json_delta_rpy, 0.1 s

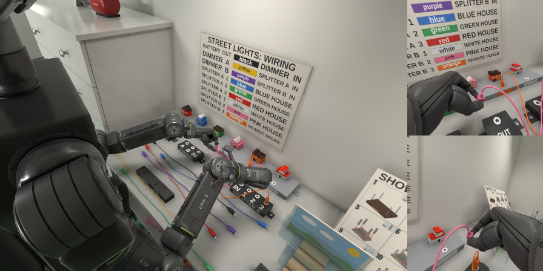R 584 -162 136, 68 6 -73, 48 -79 38, 2, tips 12 29 105, 13 48 106, 6 38 52, -8 35 47, -18 35 43. L 553 81 104, 26 -50 -82, -96 -19 -20, 1, tips 13 -30 104, 13 -50 105, 6 -38 53, -9 -36 47, -18 -35 43. Base. Camera 101 -437 701, 48 63 -62, 82 -57 5

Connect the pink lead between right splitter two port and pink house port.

{"right": {"position": {"x": -0.3, "y": 0.6, "z": -8.7}, "rotation": {"roll": 3.7, "pitch": 0.0, "yaw": -2.0}, "grip": 0.00}, "left": {"position": {"x": 16.2, "y": 2.2, "z": -5.2}, "rotation": {"roll": -2.9, "pitch": 1.3, "yaw": -0.6}, "grip": 0.00}}
